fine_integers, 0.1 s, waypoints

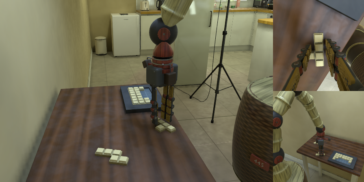R 396 -250 31, 0 0 -100, -100 -7 0, 36. Camera 825 298 414, -48 -79 -39, -85 52 -1
39595,-24998,3140,-23001,21366,70,3619

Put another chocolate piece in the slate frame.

39571,-24974,2616,-22983,21397,-124,3621
